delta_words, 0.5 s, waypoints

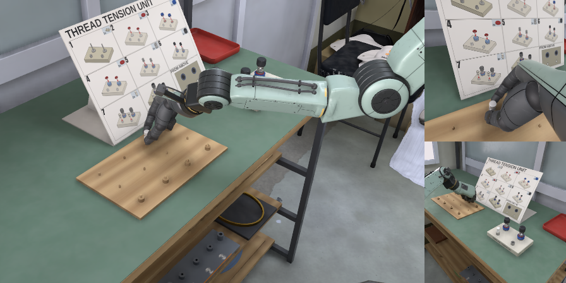R -120 683 950, -48 87 -10, -20 0 98, 7, tips 20 38 149, 21 76 150, 8 52 89, -13 49 80. Camera 721, 3 59 81, 100 -6 0

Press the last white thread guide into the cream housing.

R down 1 tipaway 0 close 7t500506499i501492499m500500500r500500500
